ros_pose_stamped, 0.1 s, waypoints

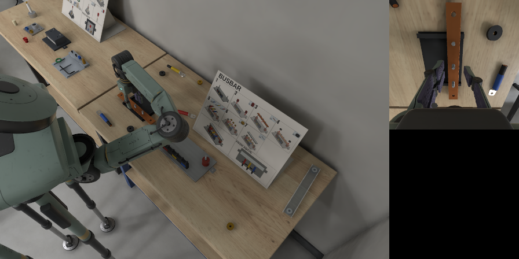R 493 280 61, 0 0 -100, -94 -34 0, 44. Base. Camera 368 -636 1086, 25 52 -82, 90 -43 0
pose: {position: {x: 0.4934, y: 0.2797, z: 0.0608}, orientation: {x: -0.818, y: 0.575, z: -0.001, w: 0.001}}
gripper: {position: 0.0435}
base: {forward: 0.0000, left: 0.0000, turn_left: 0.000}

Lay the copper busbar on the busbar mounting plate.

pose: {position: {x: 0.4952, y: 0.2789, z: 0.0268}, orientation: {x: -0.816, y: 0.578, z: -0.001, w: 0.000}}
base: {forward: 0.0002, left: 0.0000, turn_left: 0.000}
